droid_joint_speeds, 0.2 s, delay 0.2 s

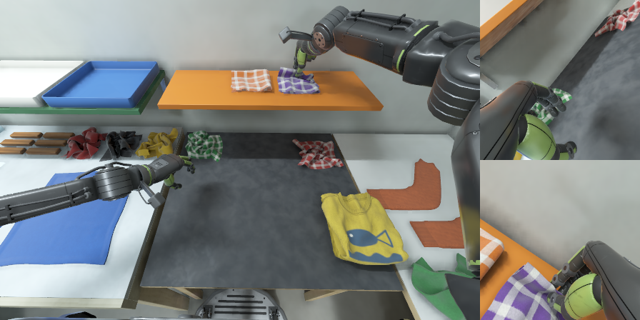R joints 111 18 -122 48 90 -39 40, 765 -185 330, 28 0 -96, 96 -1 28, 0, tips 15 30 124, 22 44 124, 3 43 124, -10 43 56, -22 42 51. L joints 65 70 -90 124 25 -30 54, 457 192 110, 26 -16 -95, -81 50 -31, 46, tips 15 -17 124, 24 -77 125, 6 -77 125, -10 -40 66, -22 -39 60. Torso joints 464. Base. Camera 102 3 610, 66 1 -75, 2 -100 0

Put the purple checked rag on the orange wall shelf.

[0.00, 0.13, -0.04, 0.20, -0.22, 0.33, 0.15, 1.00, 0.000, 0.000, 0.000, 0.000, 0.000, 0.000, 0.000, 0.000, 0.000, 0.000, 0.000, 0.000, 0.000, 0.000, 0.000, 0.00, 0.00, 0.00, 0.00, 0.00, 0.00, 0.00, 0.52, 0.000, 0.000, 0.000, 0.000, 0.000, 0.000, 0.000, 0.000, 0.000, 0.000, 0.000, 0.000, 0.000, 0.000, 0.000, 0.000, 0.000, 0.000, 0.00]
